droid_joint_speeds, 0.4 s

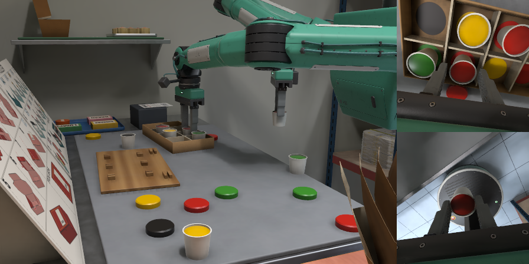R joints 117 28 -108 138 -77 70 -62, 337 -81 122, 0 0 -100, -24 -97 0, 39. L joints 93 -11 -99 64 96 -83 91, 583 -196 60, 0 0 -100, 30 -95 0, 51. Torso joints 519. Base. Camera 770 993 332, -17 -96 -23, -98 18 0

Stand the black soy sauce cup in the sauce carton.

[-0.02, 0.32, -0.10, -0.13, -0.02, 0.10, -0.44, 0.67, 0.08, -0.01, 0.07, -0.22, -0.04, -0.07, -0.49, 0.49, -0.001, 0.000, 0.000, 0.000]
